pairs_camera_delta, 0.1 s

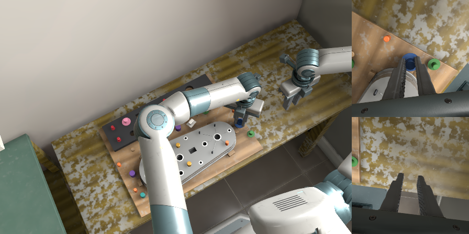R 420 -49 1309, 7 44 89, 87 -46 15, 28. L 244 17 1355, 8 44 89, 92 32 -24, 19. Base. Camera 1292, -8 -44 -89

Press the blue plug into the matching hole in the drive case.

R: position x=+0 y=+0 z=+0 | L: position x=-15 y=-12 z=-41 rotation rx=-0.6 ry=-2.9 rz=-5.7 grip=-19 | base forward=+0 left=+0 turn_left=+0.0
